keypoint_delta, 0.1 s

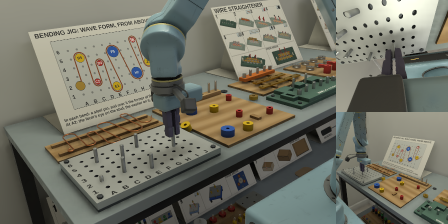R -13 295 642, 1 100 0, 80 0 60, 7. Camera 368, -2 37 93, 100 6 0

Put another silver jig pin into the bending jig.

R500503500505500504495500496
